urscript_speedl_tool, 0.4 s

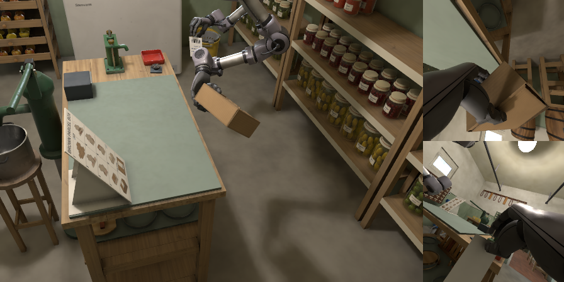R -39 823 1804, -42 61 -67, -46 -78 -42, 20, tips 15 28 125, 22 63 125, 5 63 125, -11 40 66, -27 38 59. L 53 765 1112, 44 -15 -88, 48 -79 37, 64, tips 15 -7 125, 24 -87 126, 5 -85 126, -14 -85 122, -36 -84 109. Base. Camera 1726, 4 66 75, 100 -6 0

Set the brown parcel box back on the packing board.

speedl(in_tool([0.000, 0.000, 0.000, 0.00, 0.00, 0.00]), a=5) # right
rq_move(198) # right
set_thumb([0.000, -0.003, 0.000]) # right
set_index([0.000, 0.000, 0.000]) # right
set_middle([0.000, 0.000, 0.000]) # right
set_ring([0.000, 0.000, 0.000]) # right
set_little([0.000, 0.000, 0.000]) # right
speedl(in_tool([-0.148, -0.129, -0.121, 0.14, 0.18, 0.12]), a=5) # left
rq_move(124) # left
set_thumb([0.000, 0.000, 0.000]) # left
set_index([0.000, 0.000, 0.000]) # left
set_middle([0.000, 0.000, 0.000]) # left
set_ring([0.000, 0.000, 0.000]) # left
set_little([0.000, -0.003, 0.000]) # left
set_base([0.000, 0.000, 0.000])
